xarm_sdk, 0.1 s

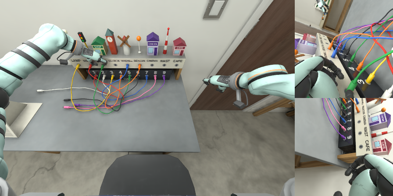R 479 -315 128, 31 -30 -90, 69 72 0, 23, tips 13 15 90, 13 64 91, 5 37 62. L 631 265 140, 35 0 -94, 0 100 0, 16, tips 15 -20 91, 14 -59 91, 5 -37 56. Base. Head 0 46. Camera 169 0 501, 55 0 -83, 0 -100 0
right.set_servo_cartesian([478.7, -315.0, 128.1, -180.0, 25.3, 136.0])
right.set_gripper_position(239)
right.move_thumb(13.4, 15.0, 90.3)
right.move_index(13.4, 63.7, 91.3)
right.move_middle(5.3, 36.8, 62.1)
left.set_servo_cartesian([630.9, 264.8, 140.1, -179.9, 20.2, -179.9])
left.set_gripper_position(165)
left.move_thumb(15.4, -19.7, 90.7)
left.move_index(14.3, -59.3, 91.1)
left.move_middle(5.3, -36.6, 55.9)
base.move(0.0, 0.0, 0.0)
head.move(0.1, 45.7)

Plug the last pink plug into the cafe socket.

right.set_servo_cartesian([478.7, -315.0, 128.1, -180.0, 25.2, 136.0])
right.move_thumb(13.3, 14.8, 90.3)
right.move_index(13.1, 64.4, 91.3)
right.move_middle(5.3, 37.1, 61.2)
left.set_servo_cartesian([614.0, 281.7, 154.6, -179.9, 20.2, -175.9])
left.set_gripper_position(312)
left.move_thumb(13.2, -10.3, 91.0)
left.move_index(13.3, -69.3, 91.1)
left.move_middle(5.3, -36.3, 60.4)
base.move(-0.1, 0.0, 0.0)
head.move(0.3, 45.6)
